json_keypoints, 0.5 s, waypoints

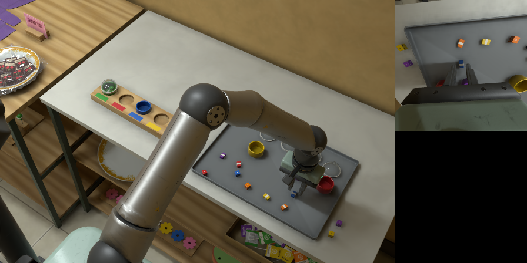R 557 -216 43, 0 0 -100, 1 100 0, 23. Base. Camera -213 -367 1181, 54 34 -77, 55 -84 1
{"arm": {"points": [557.2, -215.9, 163.0, 556.5, -237.1, 43.0, 557.1, -194.5, 43.0]}, "base": [0.0, 0.0, 0.000]}

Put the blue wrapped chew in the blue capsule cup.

{"arm": {"points": [556.7, -215.0, 139.3, 556.2, -236.2, 19.3, 556.8, -193.6, 19.3]}, "base": [0.0, -0.1, 0.000]}
